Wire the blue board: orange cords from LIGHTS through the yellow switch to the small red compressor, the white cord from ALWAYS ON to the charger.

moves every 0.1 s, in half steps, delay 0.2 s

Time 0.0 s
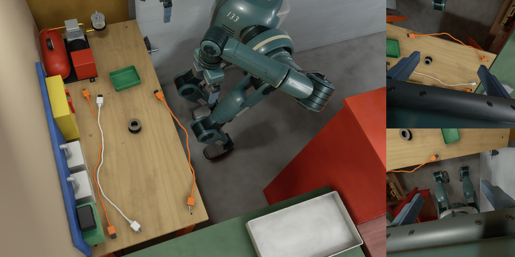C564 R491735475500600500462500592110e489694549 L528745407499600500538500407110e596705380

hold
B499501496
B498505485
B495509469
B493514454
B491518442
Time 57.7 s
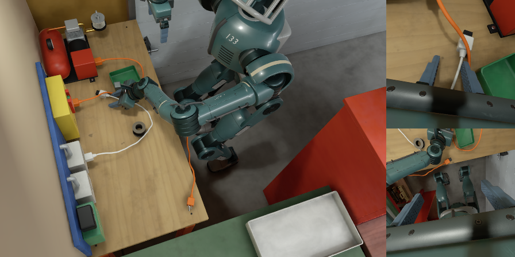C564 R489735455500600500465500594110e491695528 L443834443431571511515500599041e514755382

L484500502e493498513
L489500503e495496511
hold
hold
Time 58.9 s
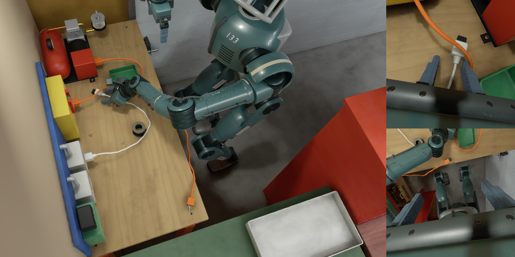C564 R489735454500600500465500594110e490694528 L435834447431571516522500598041e511755387

L475500512500506500500
L480500509500504500500
hold
L496500502
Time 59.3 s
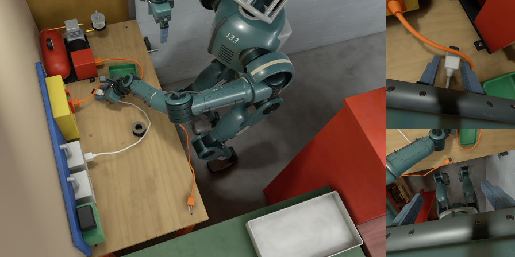C564 R489735454500600500465500594110e490694528 L430834450432571519528500596041e510755392

hold
L499500501500502500460
hold
L500500500500500500500
hold
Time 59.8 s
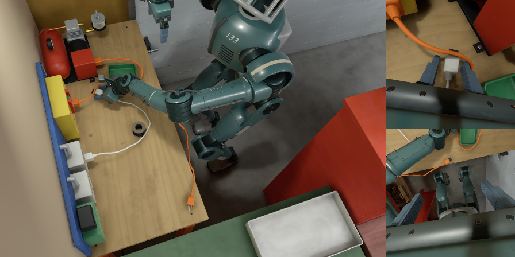C564 R489735454500600500465500594110e490694528 L429834451432571520529500596038e509754393

hold
hold
hold
hold
hold
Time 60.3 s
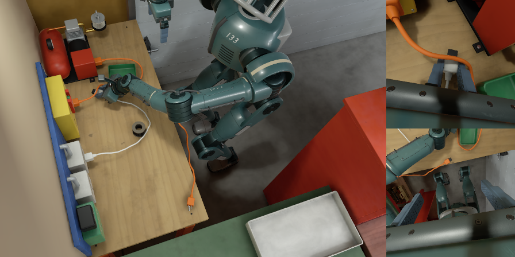C564 R489735455500600500465500594110e490694528 L429834451432571520529500596024e509754393

hold
L500504500
hold
hold
L500500500
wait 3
L500500500500500500521
hold
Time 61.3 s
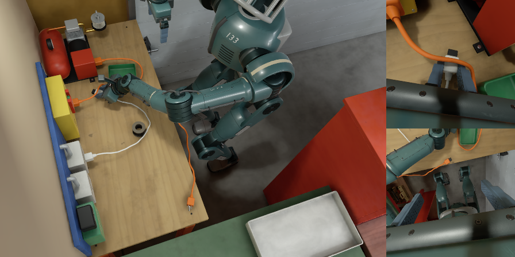C564 R489735455500600500465500594110e490694528 L429834451432571520529500596024e509754393

hold
hold
hold
hold
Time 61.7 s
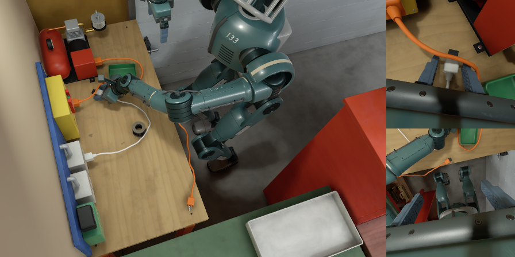C564 R489735454500600500465500594110e490694528 L429834450432571520528500596045e509754393

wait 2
L500500503500500500460
L500500503500500500460
L500500503500500500460
L500500500
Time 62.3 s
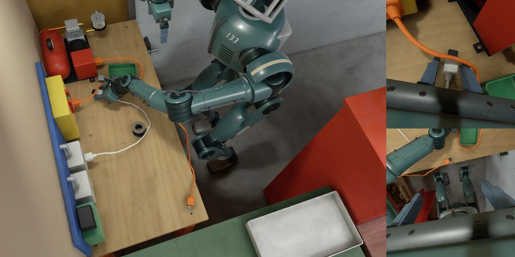C564 R489735455500600500465500594110e490694528 L429834451432571520528500596035e509754393

hold
hold
L499500499
hold
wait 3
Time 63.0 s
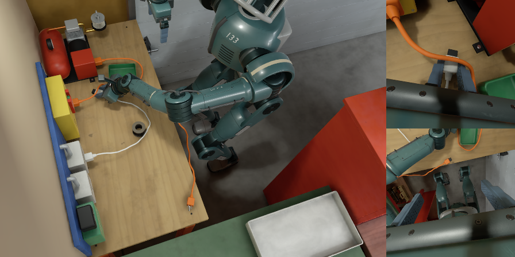C564 R489735455500600500465500594110e490694528 L429834451432571520528500596024e509754393

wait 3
L510498490500496500500
L523498478500492500500
L540496466500488500500
L551492457500484500500e522496450
L558482444500478500500e528484444
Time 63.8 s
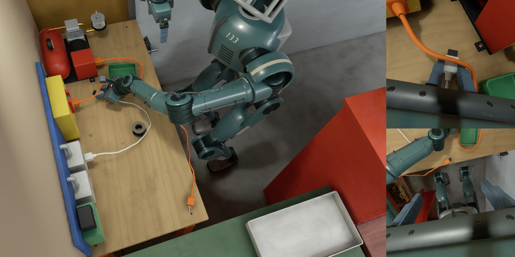C564 R489735455500600500465500594110e490694528 L431833448432571518526500597024e510755390

L560470433500476500500e532476440
L554452425500474500500e539464438
L541440421499474499500e539456446
L530428421499476499500e542448449
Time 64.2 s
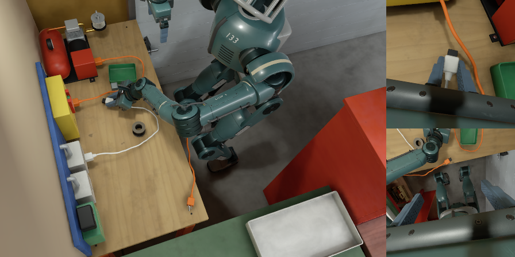C564 R489735455500600500465500594110e490694528 L442829437429570509512500599024e516752378

L523426423500476500500e544444456
L517420420500478500500
L518430416500478497500
L520440409500480500500
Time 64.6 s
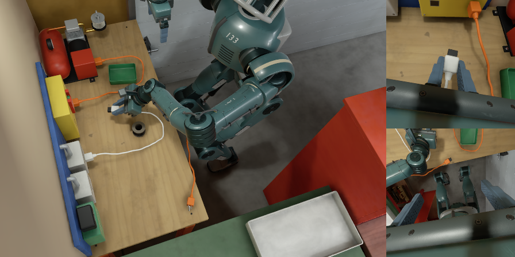C564 R489734454500600500465500594110e490694528 L449815421429570496494500600024e525742367

L521456402500484500500e564472455
L521472396500488500500e568480457
L519482395500488500500e568490460
L520496393500490500500
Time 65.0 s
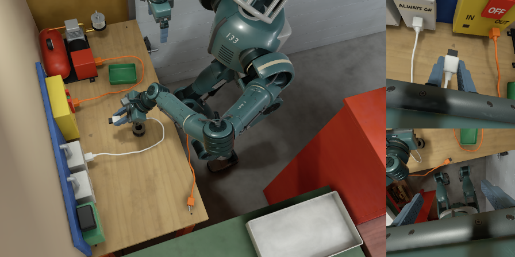C564 R489735455500600500465500594110e490694528 L454803402430570486480500598024e537734358

L520500393500492500500e575524458
L520508393499494499500
L519514392
L518516393500496500500e561534475
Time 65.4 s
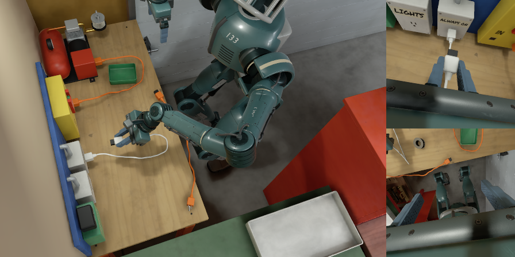C564 R489735455500600500465500594110e490694528 L457801380431570482474500596024e552735349

L520518393e560532480
L520520393499496501500e548518487
L518520393499496501500e542520490
L513522395500496500500e535526492
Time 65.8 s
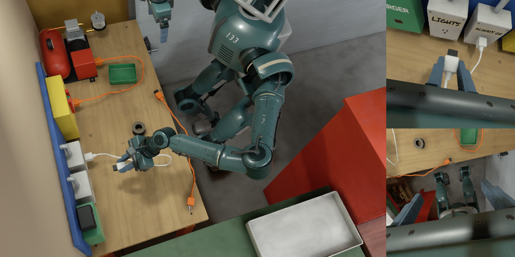C564 R489735454500600500465500594110e490694528 L461804357432571480471500596024e565741343

L513526395500496500500e521522495
L508526404e507512498
L501528416497498500500e489508500
L487532438e472508504
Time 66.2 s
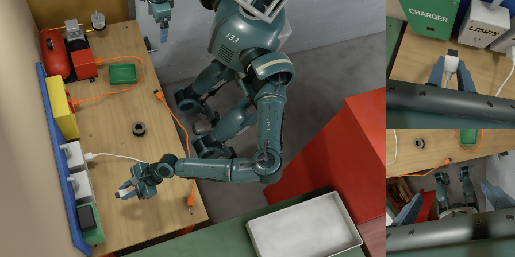C564 R489735454500600500465500594110e490694528 L464809335433571478468500595024e572745342

L475536463500498500500e458506507
L474532481500498500500e461510507
L478522491
L489512495
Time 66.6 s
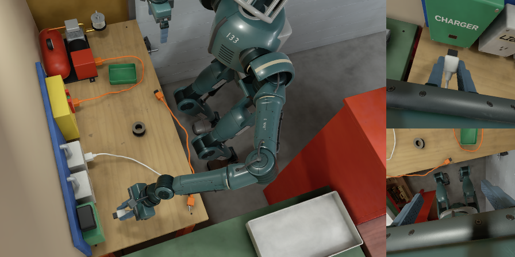C564 R489735455500600500465500594110e490694528 L462816321433570477467500595024e567747342

hold
hold
hold
hold
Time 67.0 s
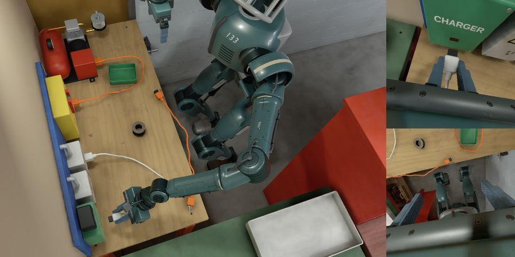C564 R489735455500600500465500594110e490694528 L459819320433570476467500594024e563748343

L490504496
L480508492
L471510490
L471506490
L476502491
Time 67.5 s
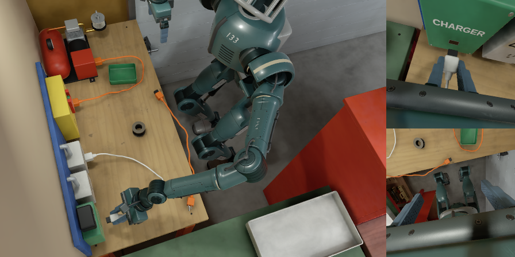C564 R489735455500600500465500594110e490694528 L456820319433571477467500594024e561749344

L483500492
L486500495
L487498496
hold
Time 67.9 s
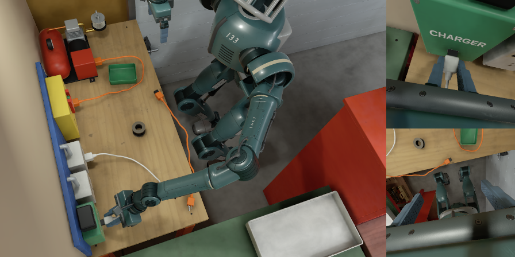C564 R489735455500600500465500594110e490694528 L451820317433571477467500594024e555751346

L494500500
hold
L497500500499502501500
hold
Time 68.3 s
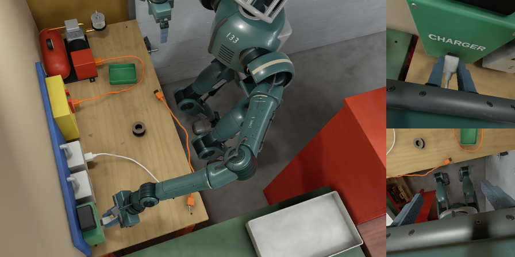C564 R489735455500600500465500594110e490694528 L450820317433571477467500594024e554751346

hold
L493500499
L489500498
L486500498
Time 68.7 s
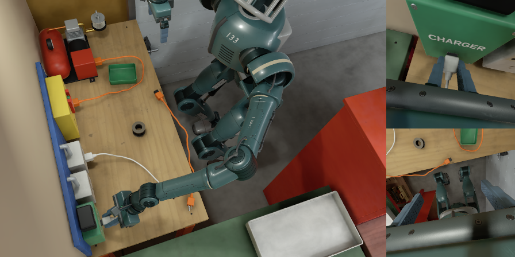C564 R489735455500600500465500594110e490694528 L450820317433570477467500595024e554751346

L481500496500500503500
L477498495
L472496495500500506500
L467494497499502507500
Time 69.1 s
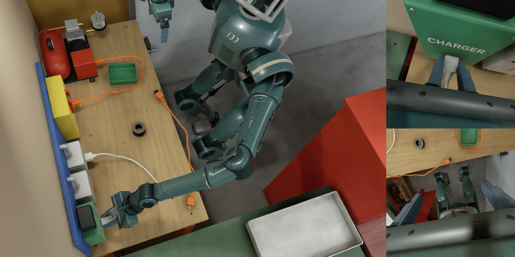C564 R490735455500600500465500594110e490694528 L449820317433571477467500595024e553752347

L463494496
L463494496497502509500
hold
hold
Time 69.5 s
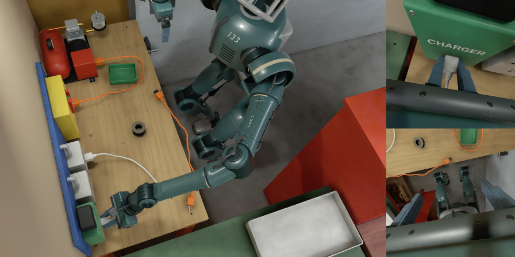C564 R491734455500600500465500594110e490694528 L449820317433571477467499594024e552753347

hold
L477496495497502506500
L491500497497500503500
L499502499499500501500
L500502500
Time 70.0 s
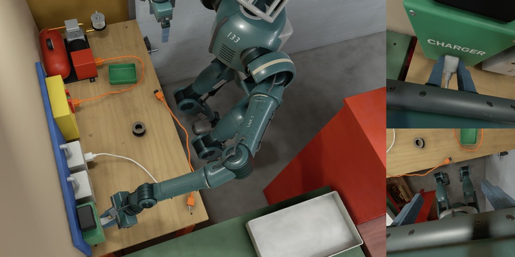C564 R490734455500600500465500594110e490694528 L449820317433571477467499594024e552753347

L500502500500500500500
hold
hold
L501502501500500500517
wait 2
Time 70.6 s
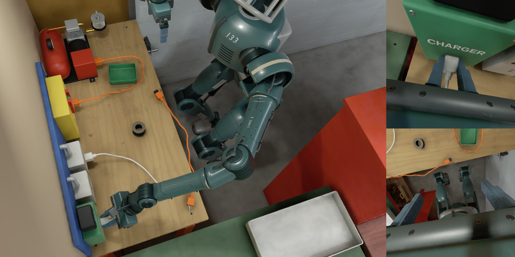C564 R489735455500600500465500594110e490694528 L449820317433571477467500594024e552752347

hold
L501498499
L509488503
L520476508500498500500
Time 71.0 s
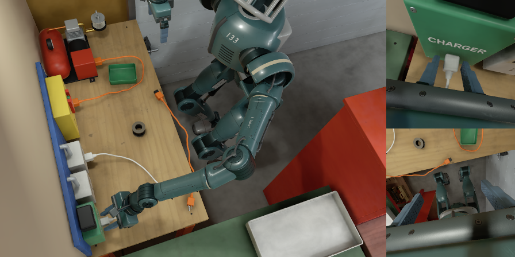C564 R489735455500600500465500594110e490694528 L449821317433571477467500594041e553752347

L533460512500494500500
L546450515500492500500
L563450523501484499500
L580458534501476499500
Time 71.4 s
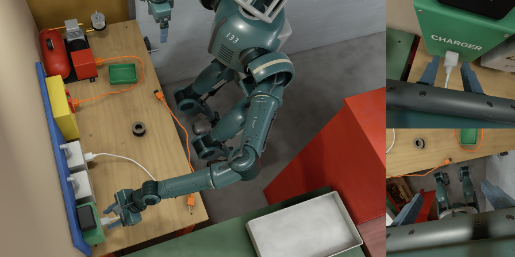C564 R489735455500600500465500594110e490694528 L453816318434571475465500594041e558748345

L592470542501468499500
L598482548500464500500
L599492549500462500500
L599498549499460499500
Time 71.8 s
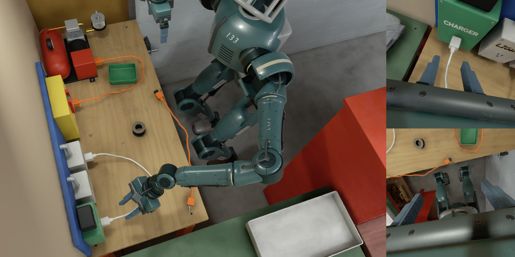C564 R489735455500600500465500594110e490694528 L469807324439571465451500587041e575745341

L598502548500460497500
L598506548501460499500
L598508548501460499500
L598510548500460497500
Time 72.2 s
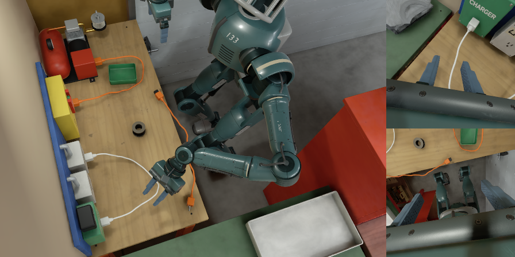C564 R489735455500600500465500594110e490694528 L490805334450570449429500570041e587748341

L595514545500458497500
Re501500501 L591518544500460497500e494500500
L583524537500462497500
L573530527500464497500
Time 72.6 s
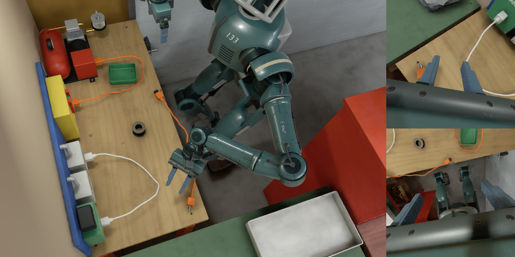C564 R489735455500600500465500594110e490694528 L510807343466570437412499547041e592750341

L548544510500472497500
L524552495500480497500
L508550488501486499500
L501538490501490499500
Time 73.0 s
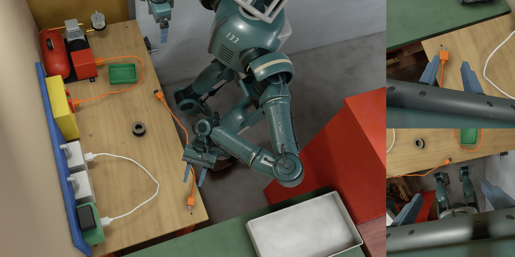C564 R489735455500600500465500594110e490694528 L524813349482570431403500524041e589751341

L500520494
L500506497
hold
hold
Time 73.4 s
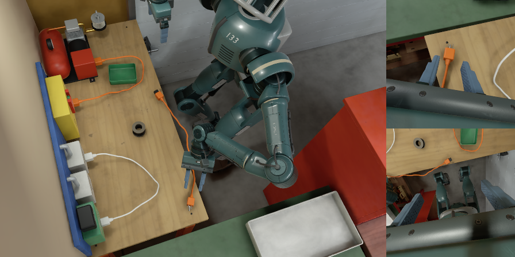C564 R489735455500600500465500594110e490694528 L525821347488571430401500517041e585753341

L498508490
L498516479500498500500
L498524470
L496528466500498500500
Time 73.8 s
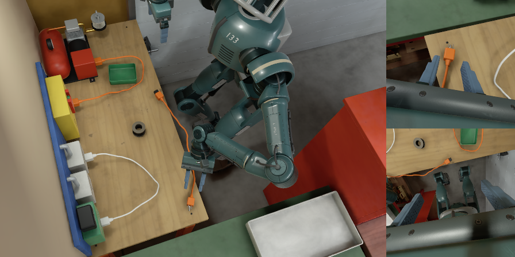C564 R489735455500600500465500594110e490694528 L525822346488571430401500517041e585753341

L498530470
L499530477
L500528486
L500526492
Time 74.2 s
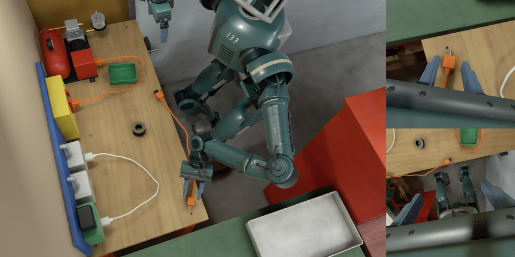C564 R489735455500600500465500594110e490694528 L524827339490571430401500515041e586754341

L500522497
L499514499
L499508499
hold
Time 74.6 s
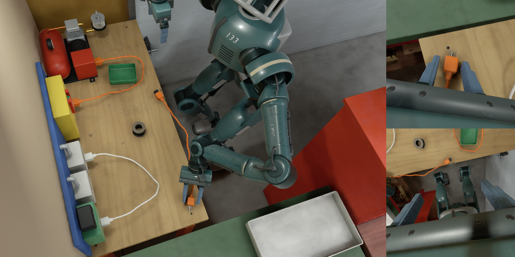C564 R489735455500600500465500594110e490694528 L524833337489571430401500515041e584755341

L500500500
L500498500500500500460
hold
hold
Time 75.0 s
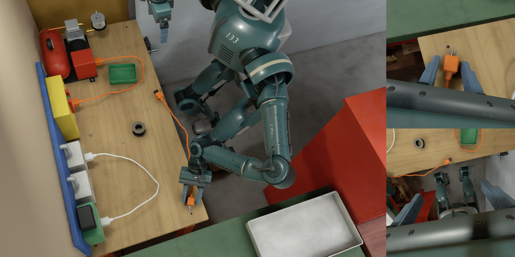C564 R489735455500600500465500594110e490694528 L524834337489571430401500515041e584755341

hold
hold
hold
hold
